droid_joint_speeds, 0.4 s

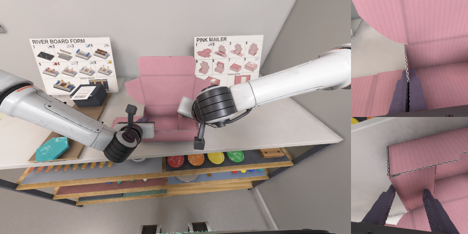R joints 110 29 -110 126 -121 77 -54, 483 -85 74, 63 1 -78, 30 92 25, 56. L joints 110 23 -137 127 -160 75 131, 529 121 24, 86 -2 -52, -3 -100 0, 2. Torso joints 311. Base. Camera 149 -3 422, 70 -3 -72, -4 -100 0

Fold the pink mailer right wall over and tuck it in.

[0.03, -0.12, -0.15, -0.02, -0.07, -0.09, -0.57, 0.56, 0.00, 0.00, 0.00, 0.00, 0.00, 0.00, 0.00, 1.00, 0.000, 0.000, 0.000, 0.000]
